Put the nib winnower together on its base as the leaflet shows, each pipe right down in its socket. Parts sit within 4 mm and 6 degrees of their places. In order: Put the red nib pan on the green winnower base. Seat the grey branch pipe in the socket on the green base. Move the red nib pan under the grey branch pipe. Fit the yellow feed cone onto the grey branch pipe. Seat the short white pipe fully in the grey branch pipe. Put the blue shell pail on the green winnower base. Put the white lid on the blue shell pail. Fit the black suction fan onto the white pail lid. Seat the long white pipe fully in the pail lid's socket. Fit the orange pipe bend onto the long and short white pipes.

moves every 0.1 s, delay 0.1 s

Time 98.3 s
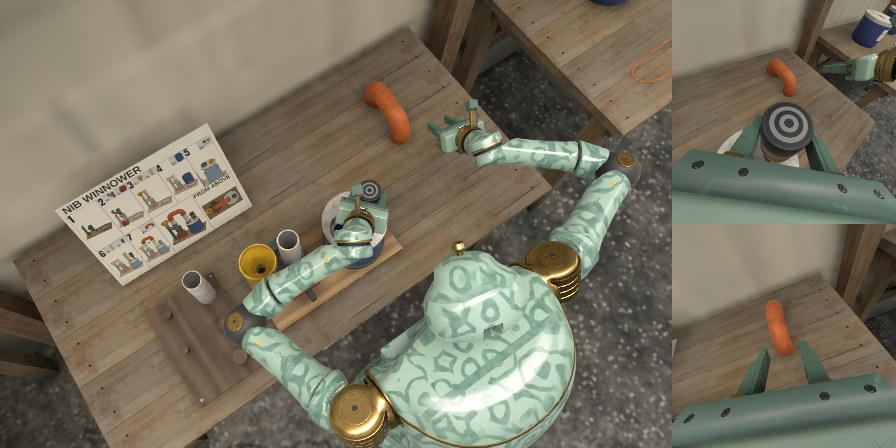C570 R569823435464563569590504544041e659783381 L521807379520560578597500476056e453796297

L500504499
L500505499
L501505499
L501505500
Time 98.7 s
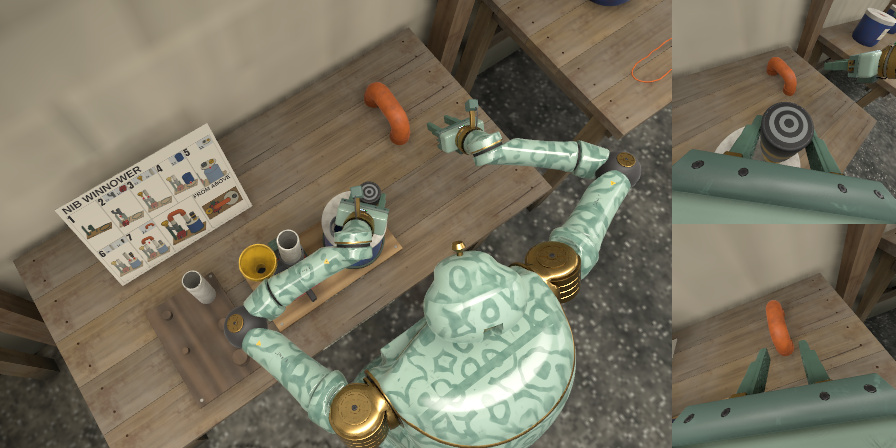C570 R569823435464563569590504544041e659783381 L521810378520560578597499476056e453798296

L501505500
L500505499
L500504499
L501504499
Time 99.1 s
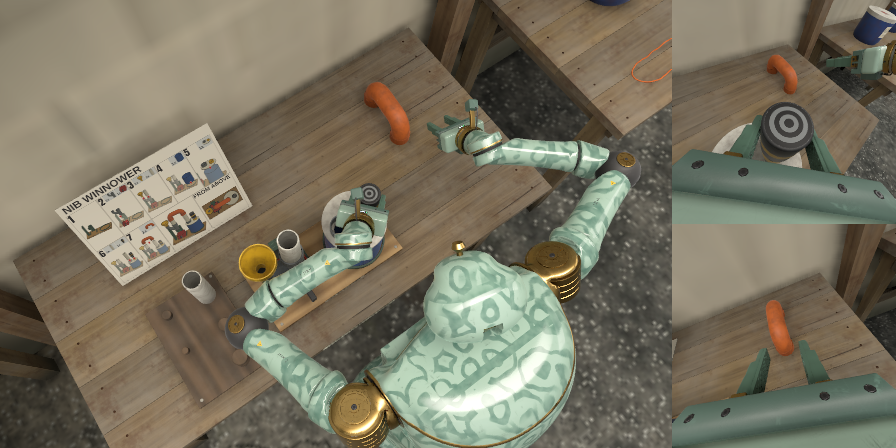C570 R569823435464563569590504544041e659783381 L521812378520560578597500475056e453799296

L501505500
L501505500
L500504499
L500504499
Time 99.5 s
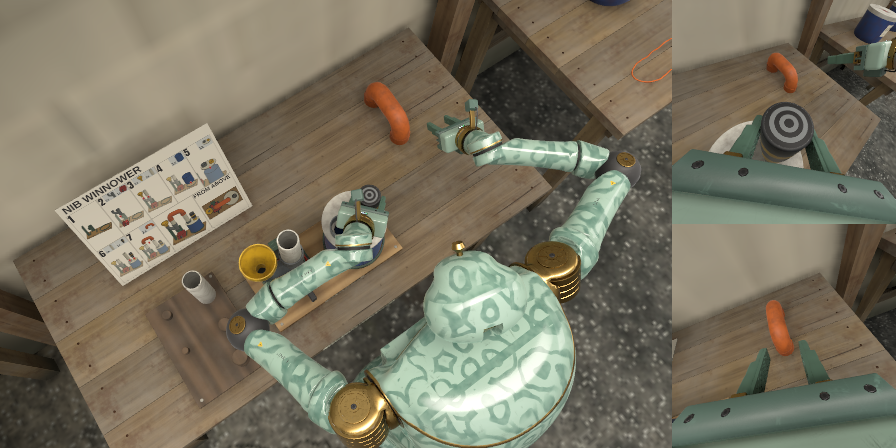C570 R569823435464563569590504544041e659783381 L521815379520560578597500475056e453800296

L500506499
L500509500
L499511500
L500500500500500500500
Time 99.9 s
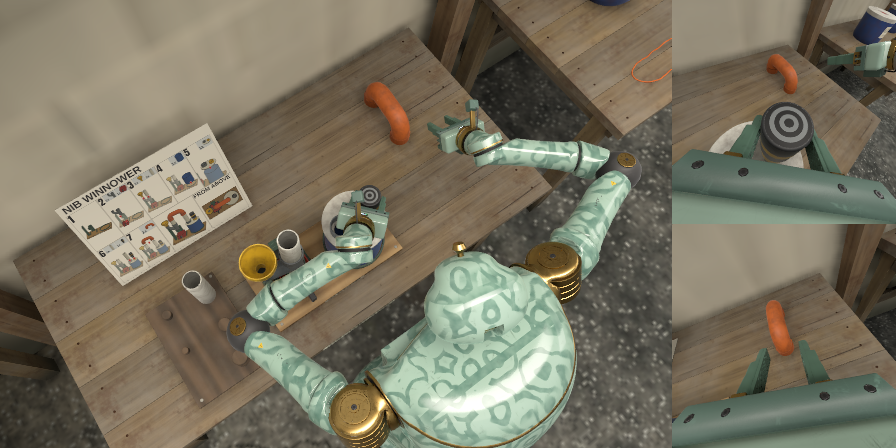C570 R569823435464563569590504544041e659783381 L521815378520558579597500475056e453801295

L499500500499500500500
hold
hold
hold
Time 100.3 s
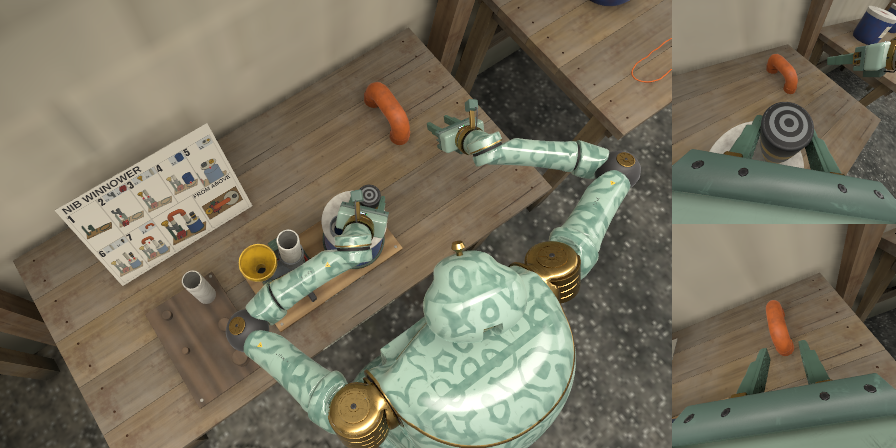C570 R569823435464563569590504544041e659783381 L521815379520559578597500475056e453801295

hold
hold
L500499499
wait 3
L500500500500500500523
hold
hold
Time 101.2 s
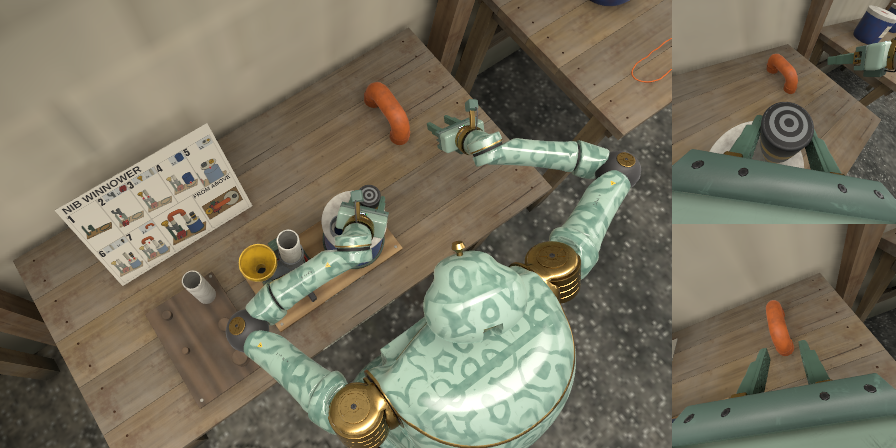C570 R569823435464563569590504544041e659783381 L521815379520559578597500475077e453801295

hold
R493506505501500496511 L499495493
R479518515502499488500 L497487482499500500500
R469527522502499482512 L493480477
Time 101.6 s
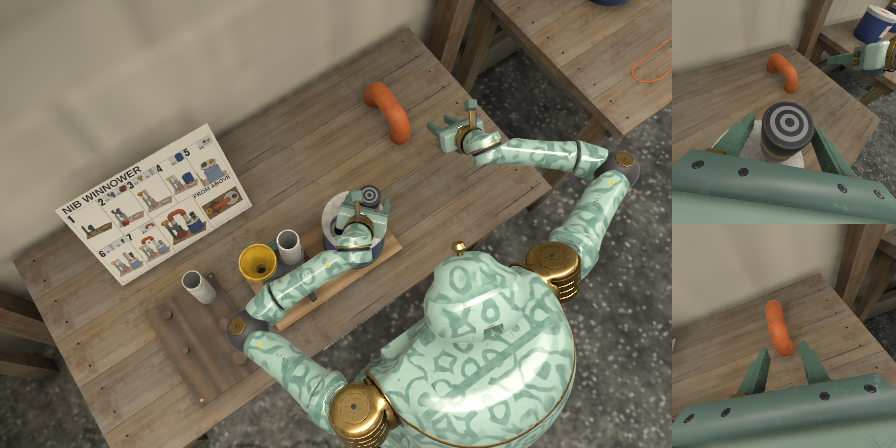C570 R568824436465563569590502544051e657784382 L521814378520559578597500475079e453800295

R465530525503499480500 L490475478
R465530525504499480512 L487467482500498500500
R465530525504500480500 L483458489499496500500
R466530525504500480510 L477452495499495500500
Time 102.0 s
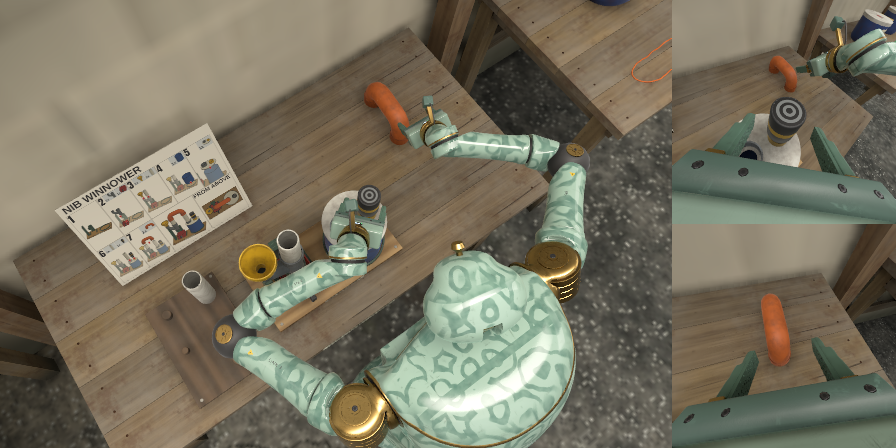C570 R554837447483568571586475545075e633794392 L517803369519560578597499477079e447792291

R467528524505501481500 L471449498499494500500
R473521519505501485504 L466451497500494501500e490466486
R482513512503500490500 L462453494500494501500e490472481
R491506506502500495500 L457458490499493500500
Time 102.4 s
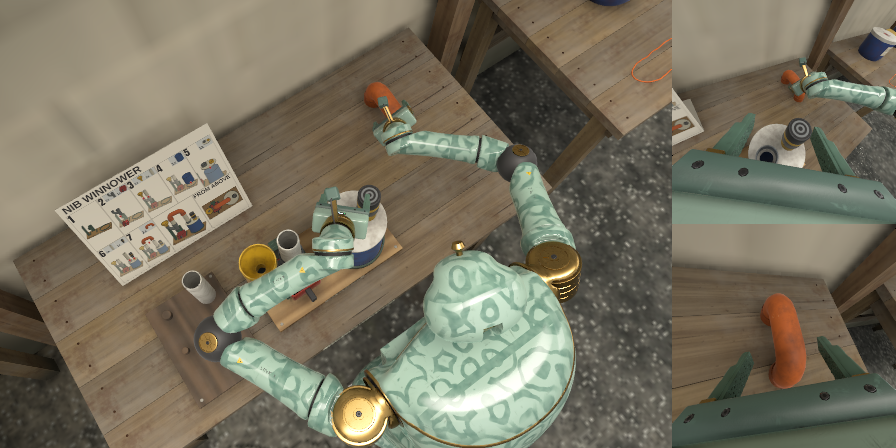C570 R539850458503566575575448542089e603800393 L502780367511561579599500486079e441773284

R497503502 L453464487499493500500
R499501501 L450471485500493500503
R500500500500500500500 L447477482500492500500
L445486479499492500500
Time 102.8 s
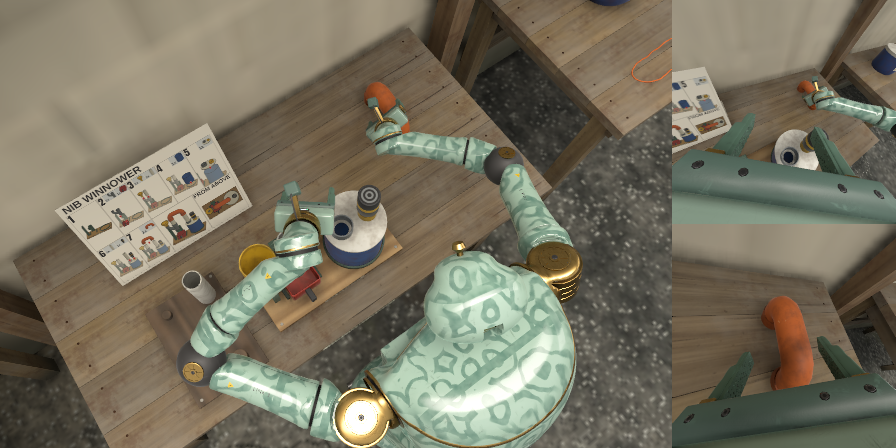C570 R538851459505565576573446541089e601801393 L481765361503561579600499497082e436767270

L444494477499492501500
R500499500 L445502476499492501500
L446510475499492500500
L449518474500492500500
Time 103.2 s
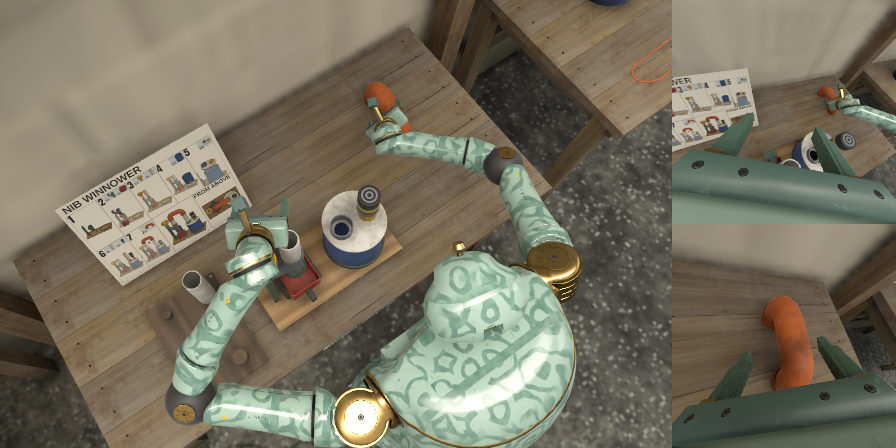C570 R538851459505565576573446541089e601801393 L456764351493562578600500508082e433770252

L452525474500493500500
L457532475499493500500
L461538476499493500500
L465543476499493500500
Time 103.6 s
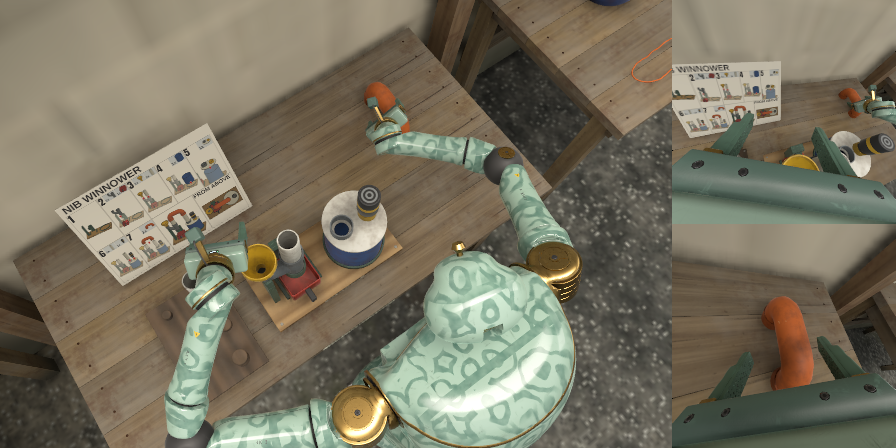C570 R538851459505565576573446541089e601801393 L438774341487563576598500518082e435775237

L469546477500493500500
L474549479500494500503
L478552480499495500500
L482555481499495500500
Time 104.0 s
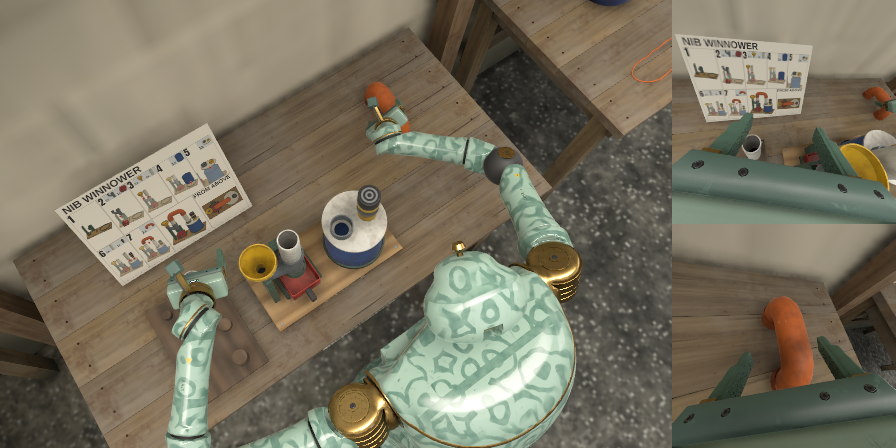C570 R538851459505565576573446541089e601801393 L423797331479564574596500528085e441776218

L486556483500494500500
L490555485500495500500
L493553487499496500500
L495544489499496500500
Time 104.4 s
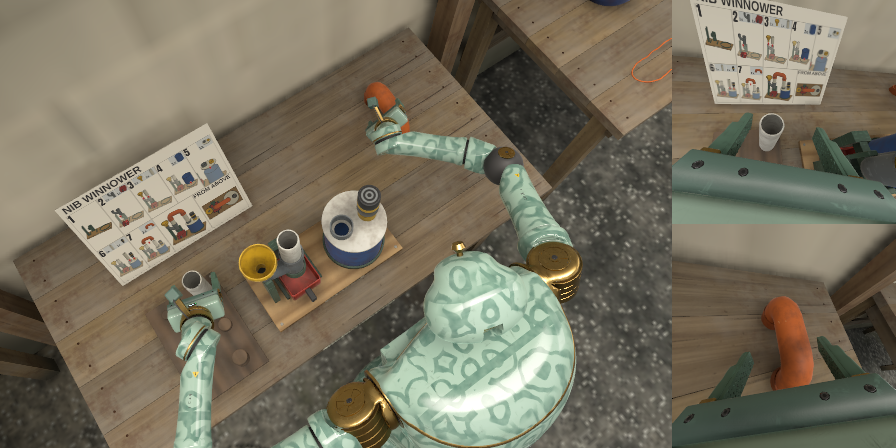C570 R538851459505565576573446541089e601801393 L417822323474564572594500535085e443775213

L497529493
L499515496
L500506498
hold
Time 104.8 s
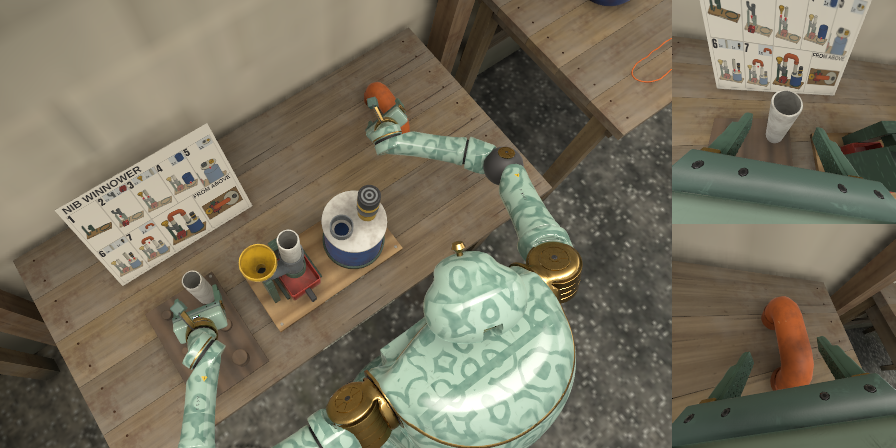C570 R538851459505565576573446541089e601801393 L416833321472565571593500537085e443777213

hold
L497509508
L494518516500500501500
L492521518
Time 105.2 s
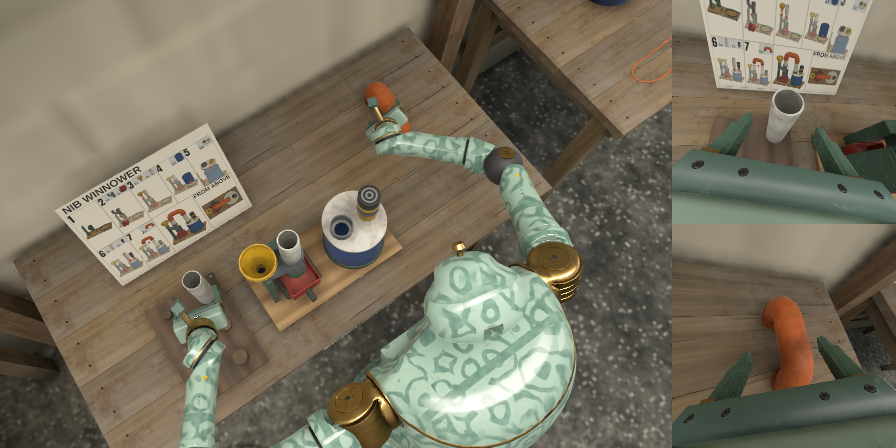C570 R538851459505565576573446541089e601800393 L416835322472565571593500537085e442778215

L493519517
L494516516e495515517
L494513514500499500486e495510517
L495508510e497508512
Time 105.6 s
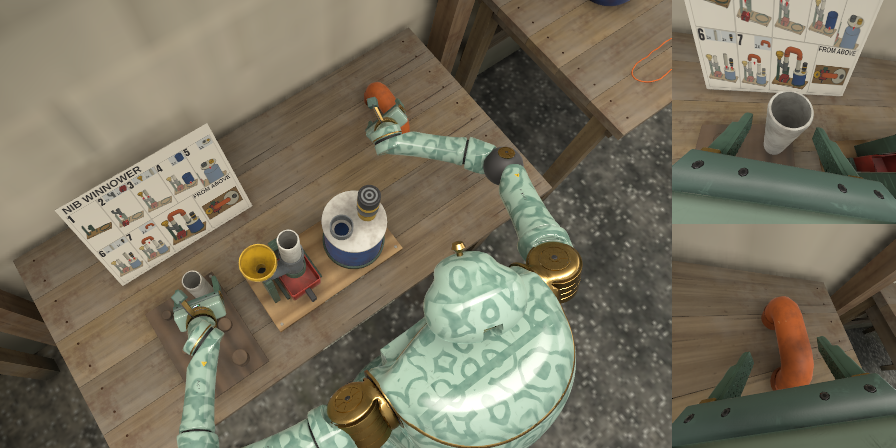C570 R538851459505565576573446541089e601801393 L413844330471565571593501537085e440787223

L498505506
hold
L500500501
hold
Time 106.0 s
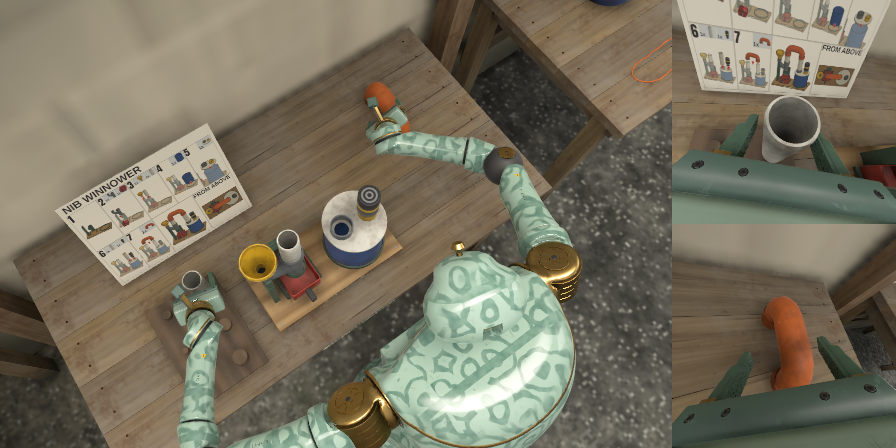C570 R538851459505565576573446541089e601801393 L411847333471565570593501538071e439790226

L500499500500500500464
hold
hold
hold
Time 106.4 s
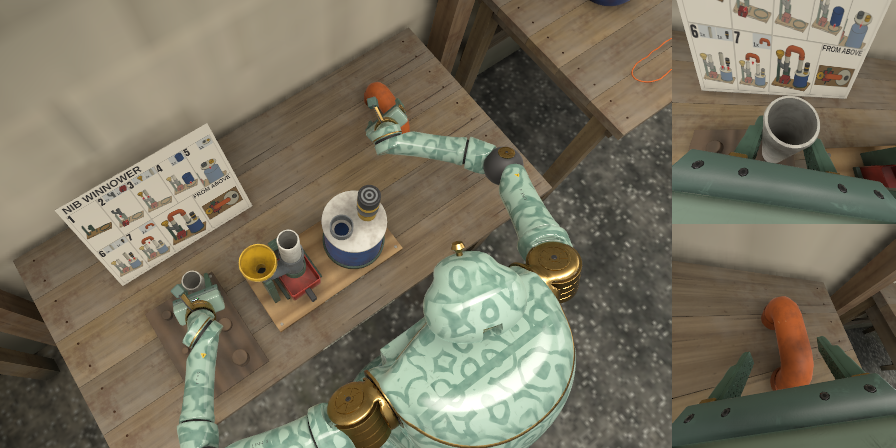C570 R538851459505565576573446541089e601801393 L411847333471565570593501538049e439790226

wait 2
L500487499
L501474499
L502467500
L501464501500501500500
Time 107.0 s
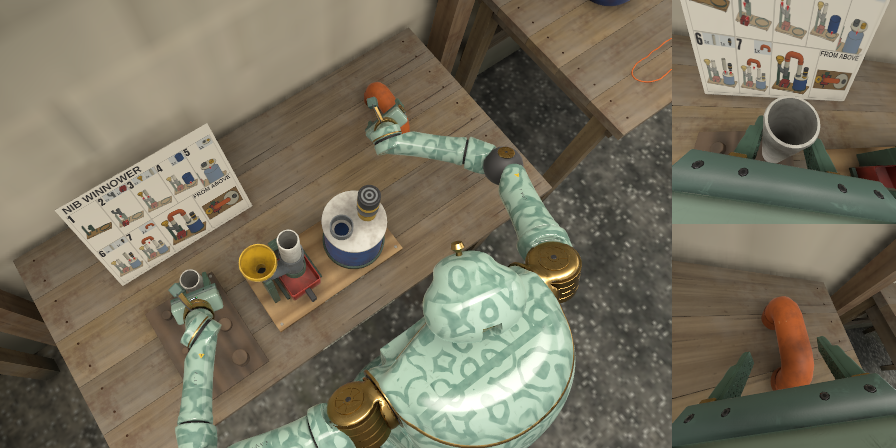C570 R538851459505565576573446541089e601801393 L411840333471565570593501538049e439786225

L502460504500502500500
L505455509500504500500
L509451513500505501500
L514449517500506501500
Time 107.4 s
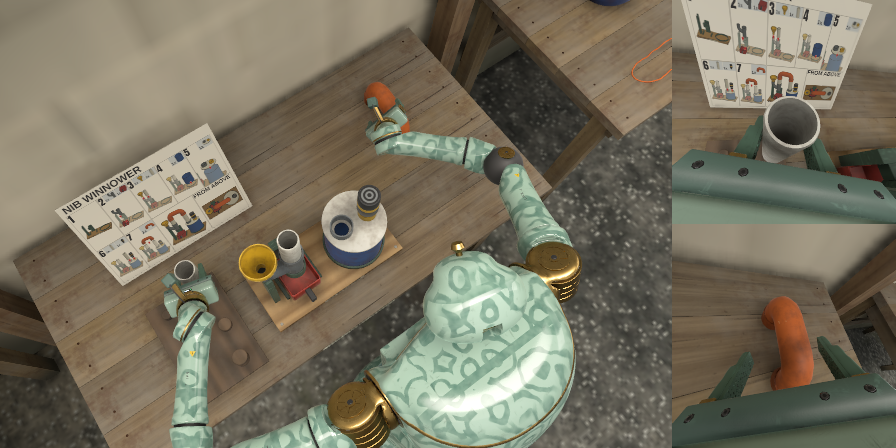C570 R538851459505565576573446541089e601801393 L413822336473565571594501534049e438782226

L520450520500507500500
L525452521501507500500
L531455522501507500500
L536459523500508500500
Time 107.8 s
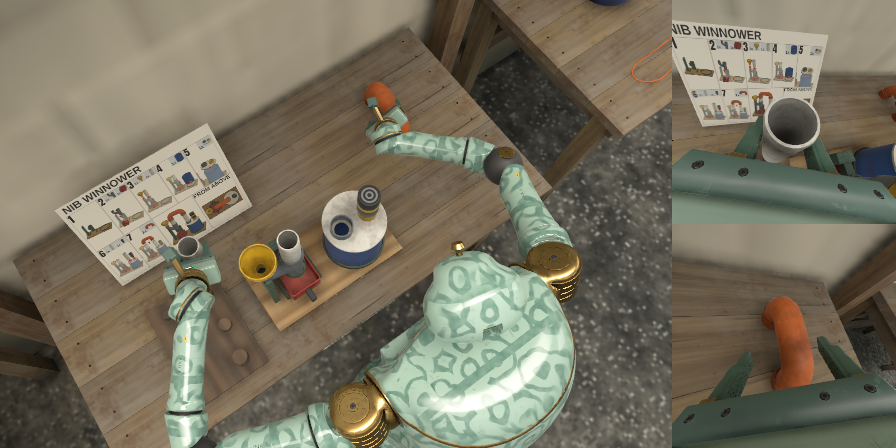C570 R538851459505565576573446541089e601801393 L420803343479565573597501526049e436781232

L541465524500508500500
L546470523500508500500
L550475522500508500500
L552479521501508499500e499490533
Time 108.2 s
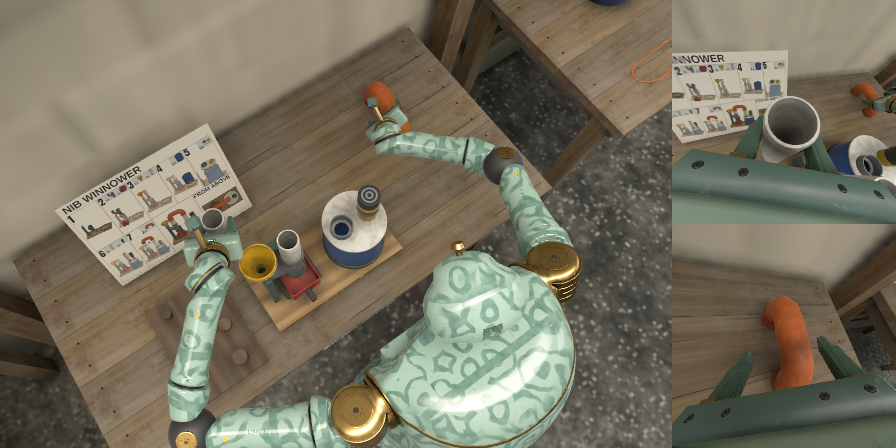C570 R538851459505565576573446541089e601801393 L440786355489565575599501513049e433778250

L553485520501508499500e501490533
L556489519500508500500
L557494517500508500500
L558498515500509500500
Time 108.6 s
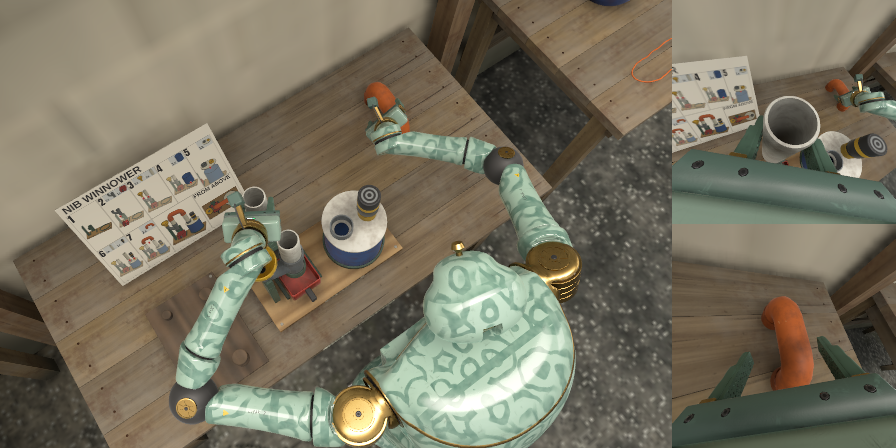C570 R538851459505565576573446541089e601801393 L464780364498565576600501501049e435774266

L558502512500509500500
L558506509500509500500
L556512504500510499500
L551517500501510499500
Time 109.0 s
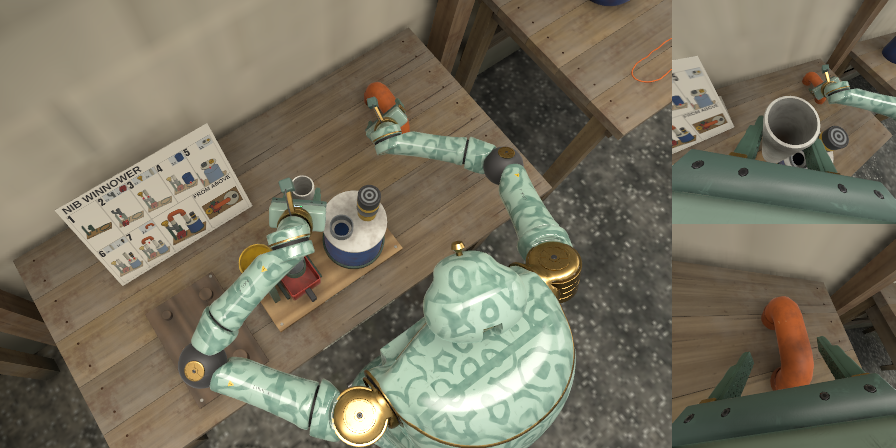C570 R538851459505565576573446541089e601801393 L486782369507565576599501490049e438773277

R500499499 L539521497501509500500
L526522496500506500500
L514519497500504500500
L507515498
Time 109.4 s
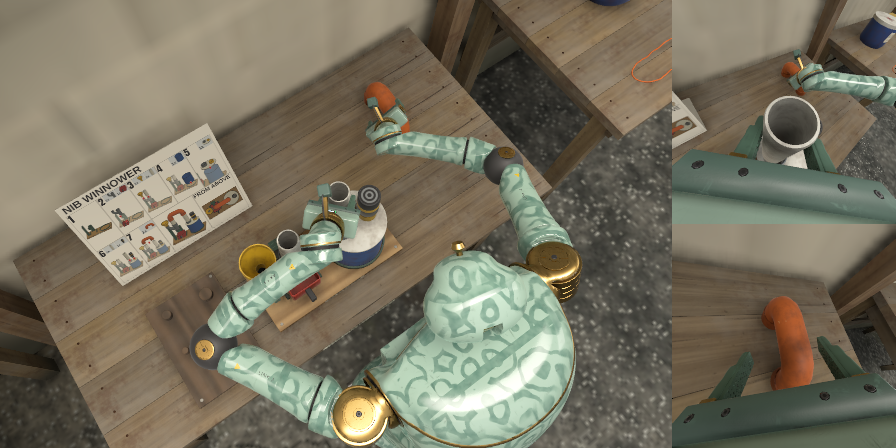C570 R538851459505565576573446541089e601801393 L503790368517564575597500478049e441778284

L503510499
L501505499
hold
L500500499
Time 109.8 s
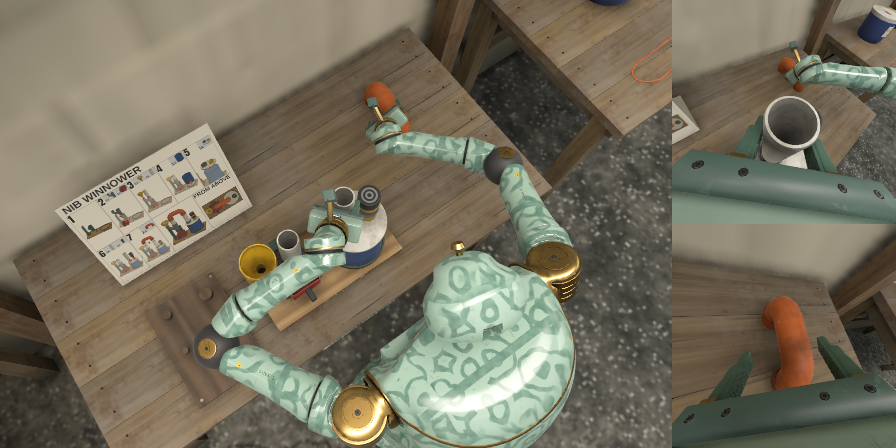C570 R538851459505565576573446541089e601801393 L505795368518564574597500476049e441782284

hold
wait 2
L499500499500500499500
L498501498501500499500
L499502497
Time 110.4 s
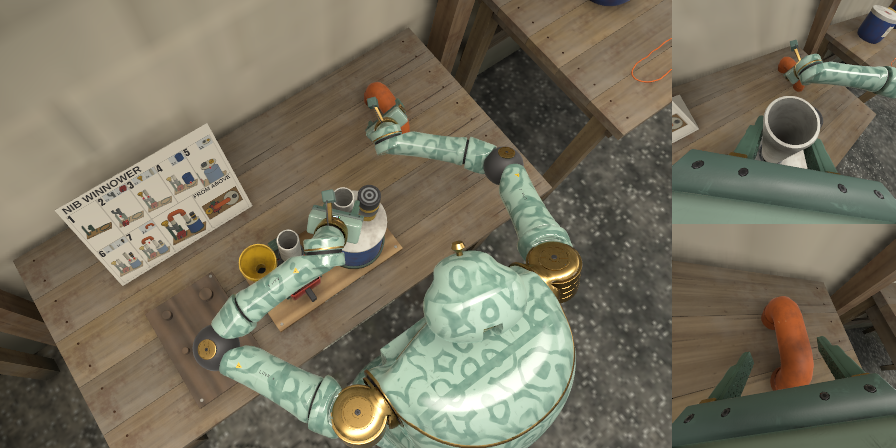C570 R538851459505565576573446541089e601801393 L505796368519564575597500476049e441782283

L500504498
L500505499
L500505500
L500505499
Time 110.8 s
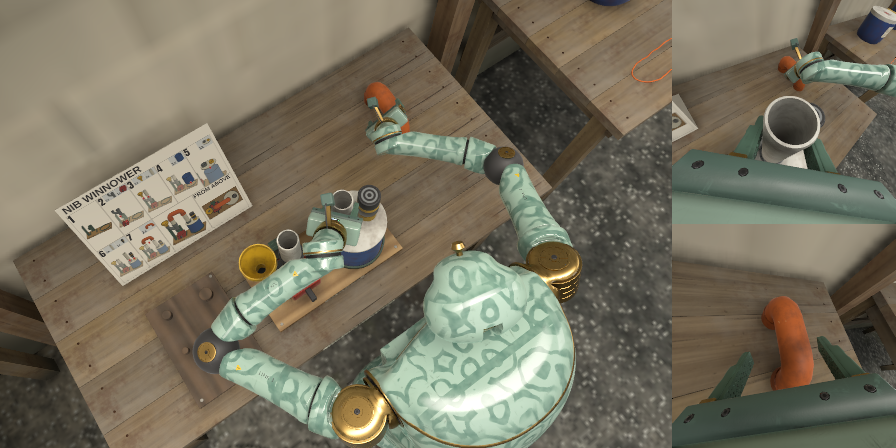C570 R538851459505565576573446541089e601801393 L505798367519564575597500476049e441784283

L500505499
L500505499
L501505500
L501505500
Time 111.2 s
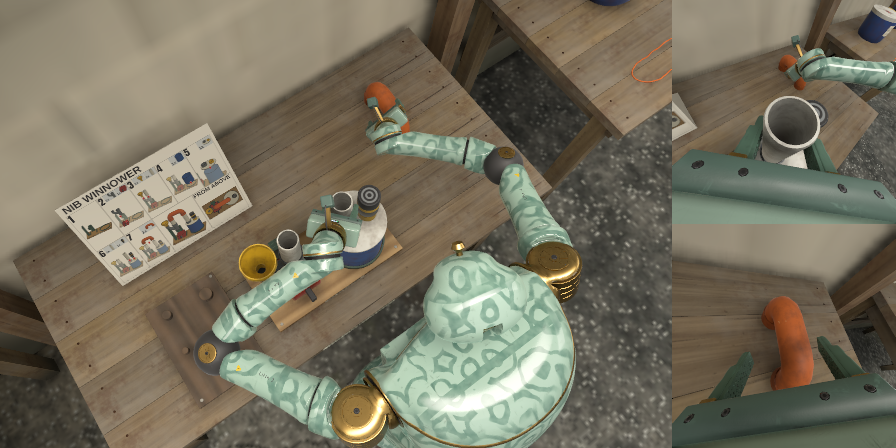C570 R538851459505565576573446541089e601801393 L505800367519563575597500476049e441786282

L501507500
L501509500
L501510500
L501511500
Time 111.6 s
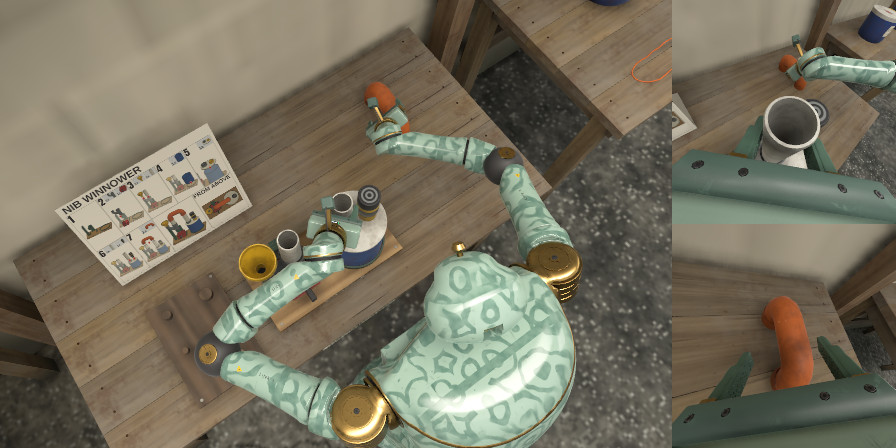C570 R538851459505565576573446541089e601801393 L505801367518563576597500476049e441787282

L501511500
L501511500
L501511500
L501511500
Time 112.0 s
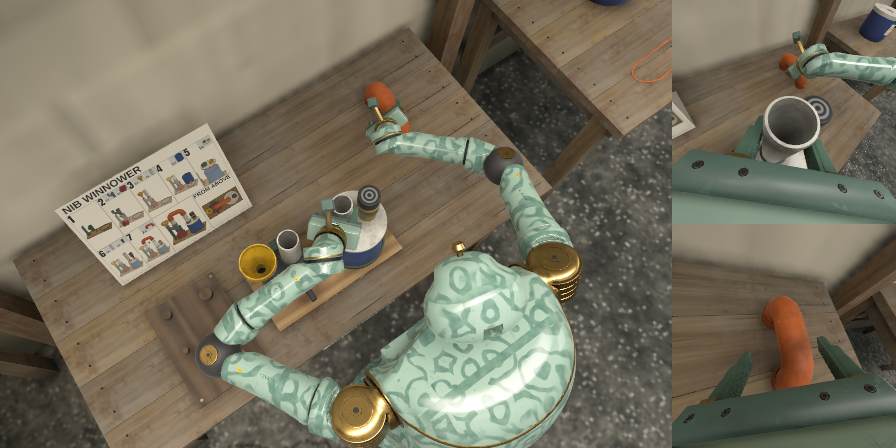C570 R538851459505565576573446541089e601801393 L505804367518563576597500476049e441789281

L501511500
L501511500
L501511500
L500500500500500500500
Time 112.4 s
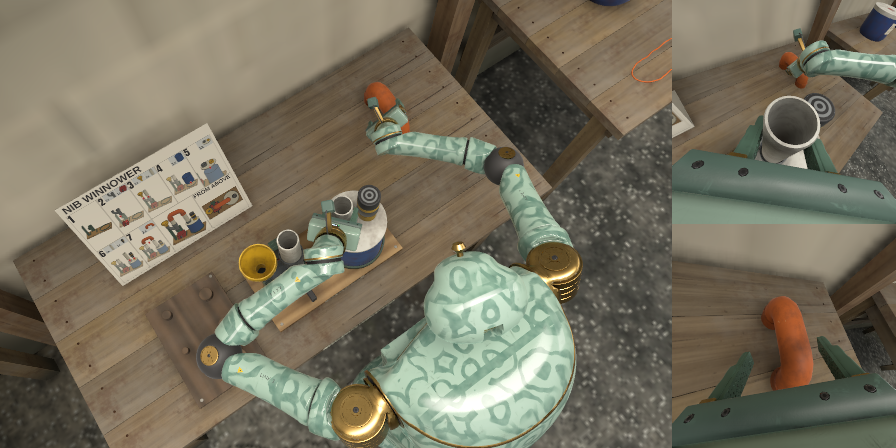C570 R538851459505565576573446541089e601801393 L505805367518563576597500476049e441790281

hold
hold
L501500500500500500500
hold
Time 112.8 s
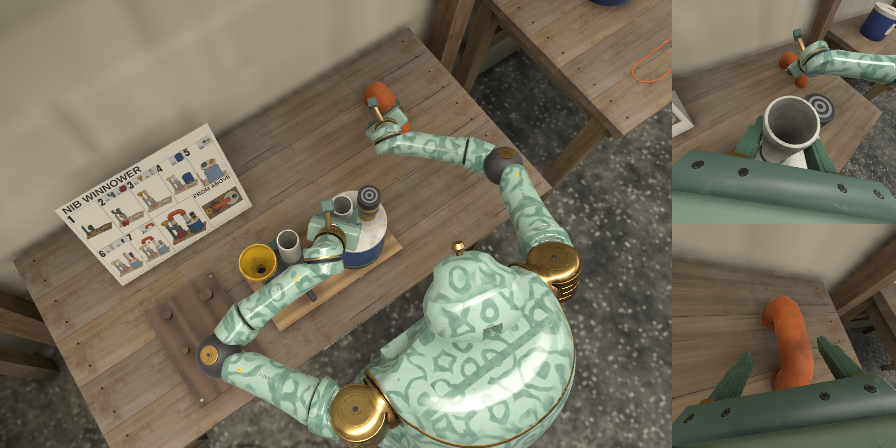C570 R538851459505565576573446541089e601801393 L505805367519563576597500476049e441790281

hold
L501500500499500500523
hold
hold
hold
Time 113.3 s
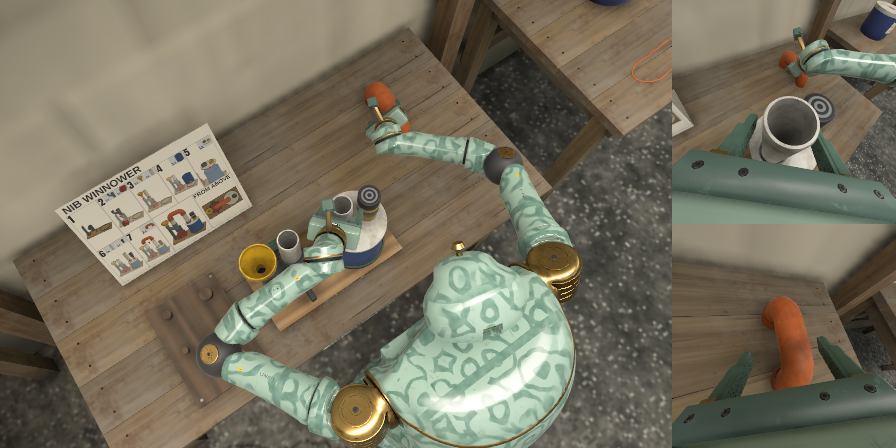C570 R538851459505565576573446541089e601801393 L505806368519564575597500476072e441789282

L500499499
R503505506 L499494492500501500500
R507512516500500499500 L496486483
R508516521 L493479477500499500500
R506516521 L491477475500498500500
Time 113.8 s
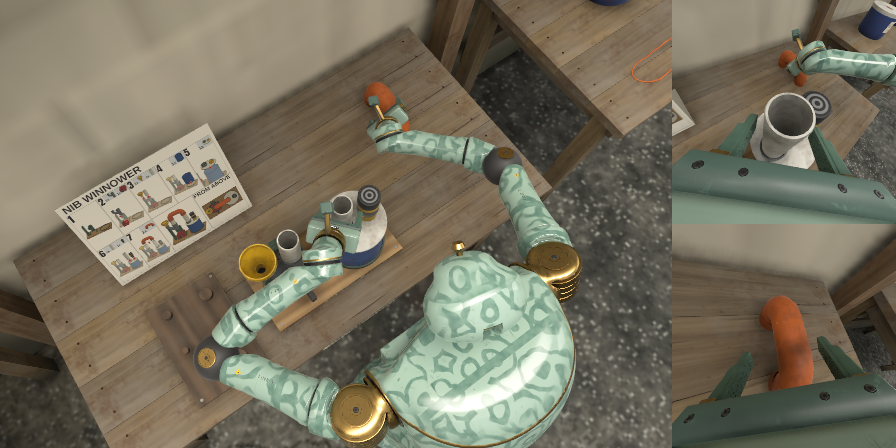C570 R540854464506565576573445541089e599801392 L504802363519563575597500476072e439785277

R505514519500499500500 L485473477500495500500
R502513516500499500486 L476468479500491500500
R501510513 L468465479499488500500
R500507508501500500460 L462463479499485500500
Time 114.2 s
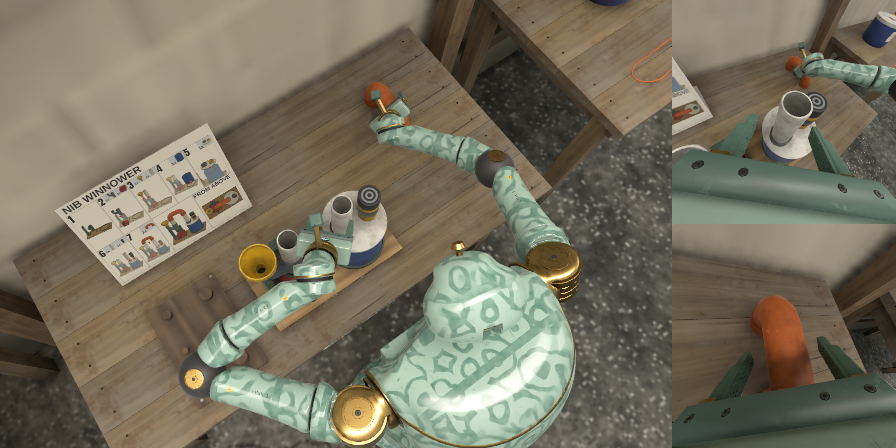C570 R541861472506565575572445542075e594803391 L495789353511563577599500486072e435774266

R501503504501500500464 L459464479500483500500
L456466479500482500500
L453470478499481500500
L451474477499481500500
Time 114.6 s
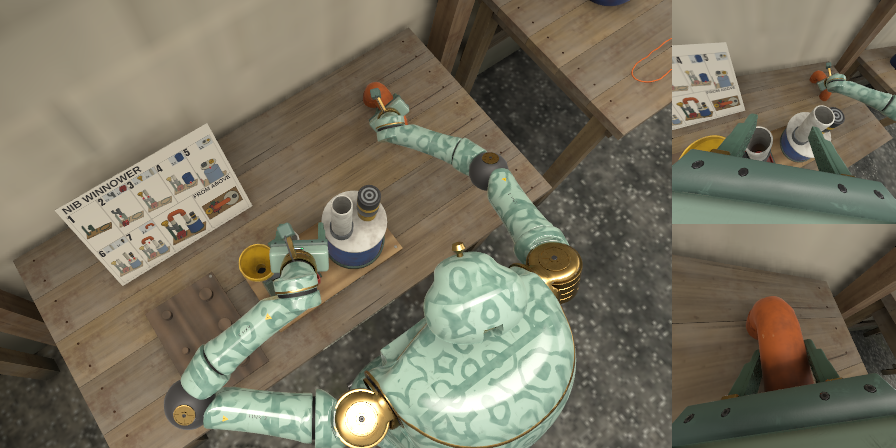C570 R541862473506565576572445541055e592803390 L477774344492563577599500511072e434764252

L450478476500480500500
L448482474500478500500
L446489473499478500500
L445495473499478500500
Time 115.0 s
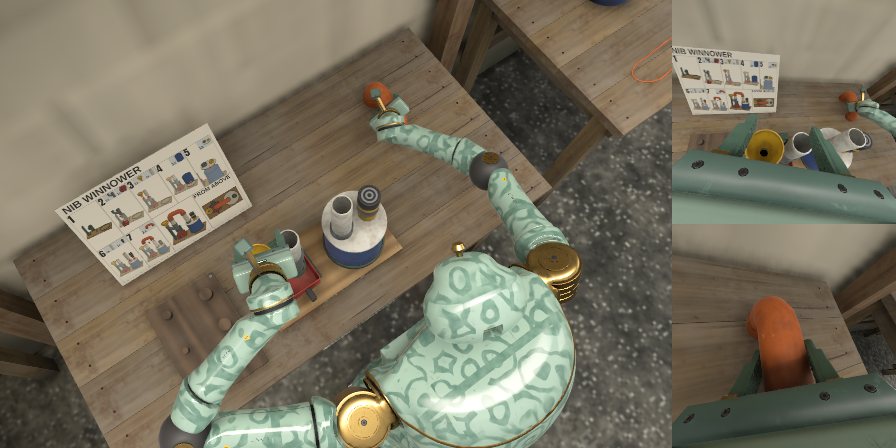C570 R541862473506565576572445542055e593803390 L455766333470564571592500540072e435762239

L448501474499478500500
L451505475500479500500
L461506480500484500500
L475505486499490500500
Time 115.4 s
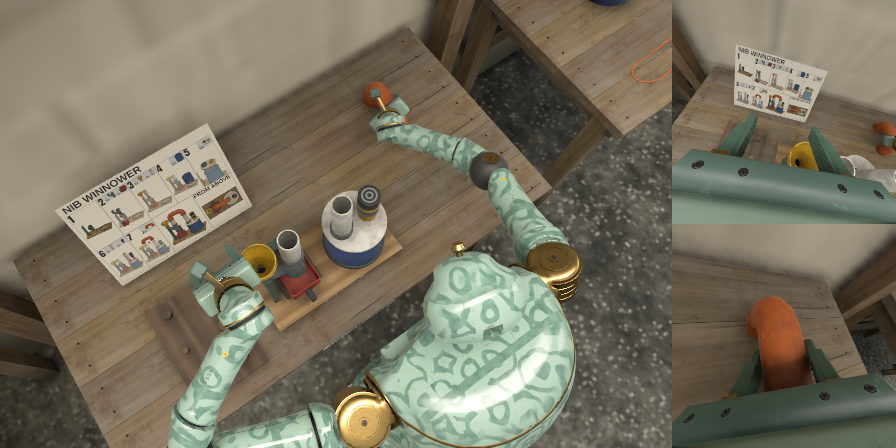C570 R541862473506565576572445542055e593803390 L435766323452564560578500563072e436764231

L487503493499494501500
hold
L499501500500499500500
hold
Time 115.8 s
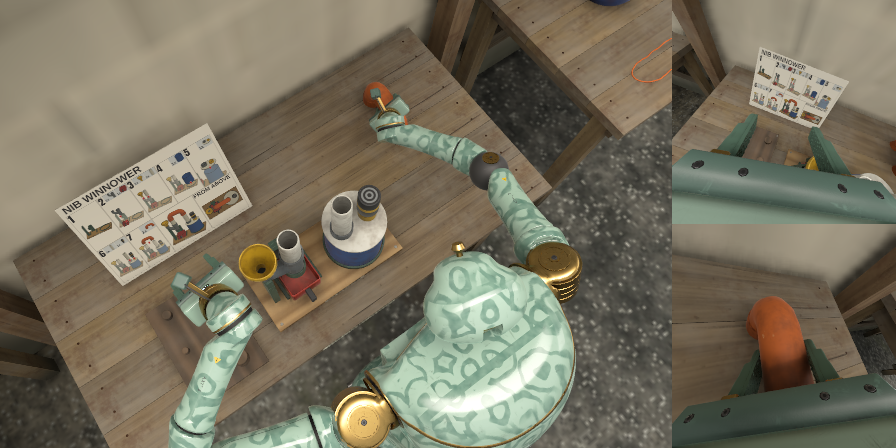C570 R541862473506565576572445542055e593803390 L428768319446564554571500570072e437765228

hold
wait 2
L501499501
hold
L500500501
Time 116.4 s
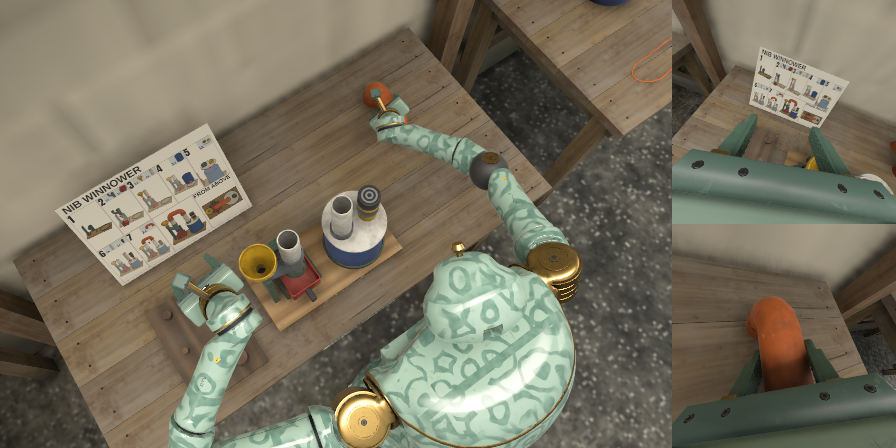C570 R541862473506565576572445542055e593803390 L428768319446564554571500571072e437765229

L500500501
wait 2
R501490499
R500476496499498500500
R496461490500495500500
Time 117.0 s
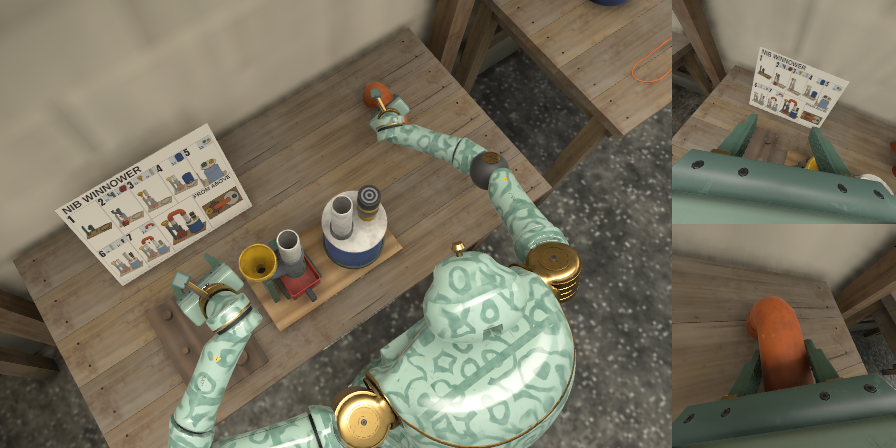C570 R541859473506565576572445542055e596801392 L428768320446565554571500571072e437765229

R493456481501493500500
R490452474501490500500
R487452470500488500500
R486451467500487500500
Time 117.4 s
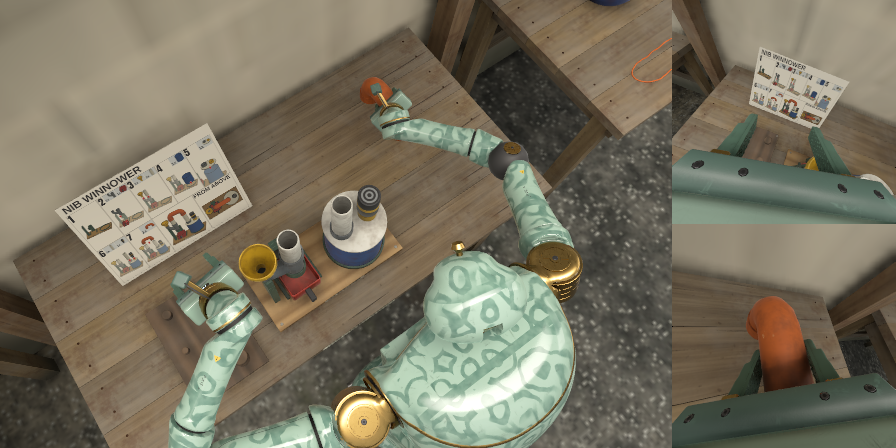C570 R538843466498565576567445549055e605796395 L428768319446565554571500571072e437765229

R484450465501486500500e517480505
R484451463501485500500e514479505
R484453462501485500500
R483454461501485500500
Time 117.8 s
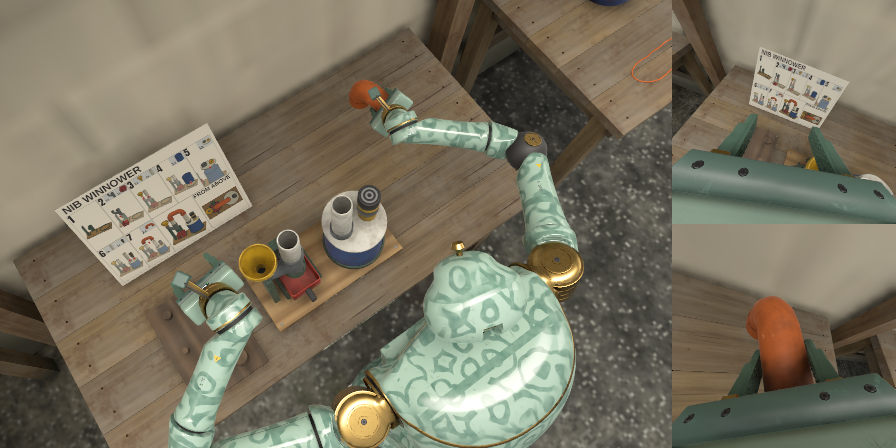C570 R531823451482564574556444562055e612788397 L428768319446565554571500571072e437765229

R482453459501484501500
R482455457501483501500
R482457457501483500500
R481458455501483500500
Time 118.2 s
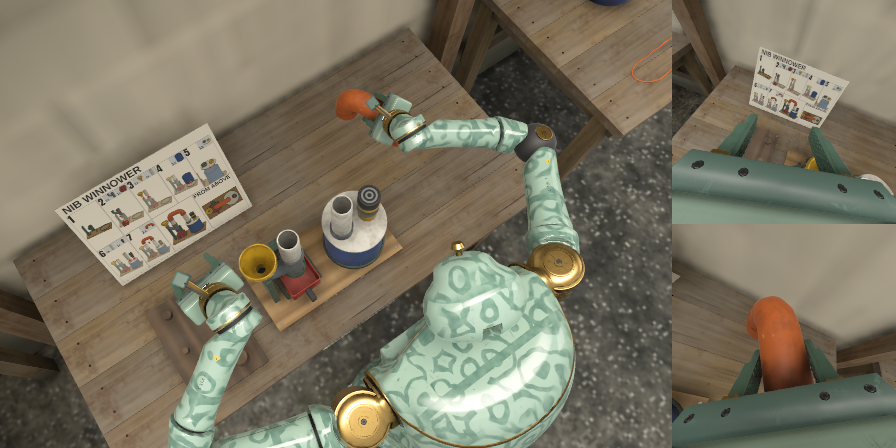C570 R524804434464563569540444572055e614781398 L428768319446565554571500571072e437765229

R480459453501482500500
R480461451501481500500
R479464450501481500500
R479466449501480500500
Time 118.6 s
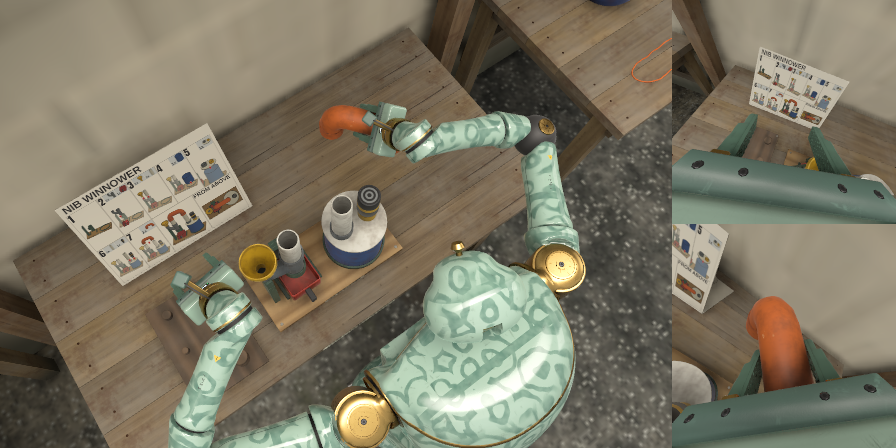C570 R515787415448563558520443580055e611773399 L428768319446565554571500571072e437765229

R478468447501479501500
R478471445501479501500
R478474444501479500500
R477478443501479500500
